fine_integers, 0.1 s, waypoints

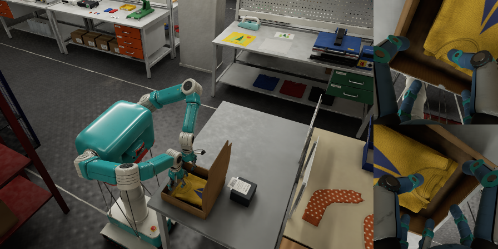R 412 -35 922, 5 3 -100, -96 28 -4, 56, tips 0 -30 123, 52 0 123, 0 39 123, -69 0 123. L 411 93 921, 4 -3 -100, 96 -28 5, 56, tips 0 30 123, 52 0 123, 0 -39 123, -70 0 123. Base. Camera 892 -790 2131, -36 66 -66, 89 46 -3
41206,-3468,92207,-18455,24682,-20,5576,0,-2988,12310,5186,0,12326,0,3928,12307,-6929,0,12315,41065,9342,92120,24680,18565,251,5576,0,2966,12340,5154,0,12329,0,-3950,12316,-6973,0,12306,0,0,0

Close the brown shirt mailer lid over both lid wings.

41436,-3740,93859,-18413,24611,-153,5577,0,-3005,12313,5161,0,12326,0,3939,12295,-6970,0,12335,41312,9630,93777,24644,18532,395,5553,0,2888,12326,5130,0,12328,0,-3938,12322,-6963,0,12308,-44,3,-4
